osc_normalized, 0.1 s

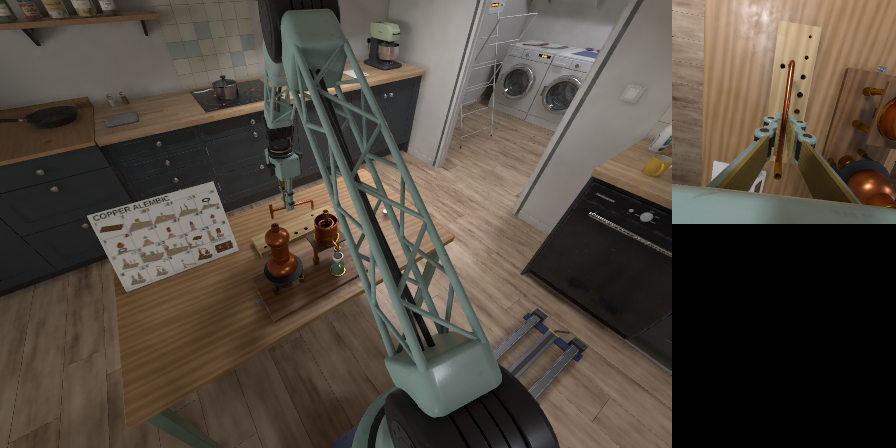R 921 -166 161, 1 0 -100, -100 -4 -1, 9. Base. Camera 50 165 898, 61 -40 -68, -54 -84 0

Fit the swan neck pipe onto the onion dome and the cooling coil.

[-0.089, 0.026, 0.109, 0.000, 0.000, 0.000, 1.00, 0.000, 0.000, 0.000]
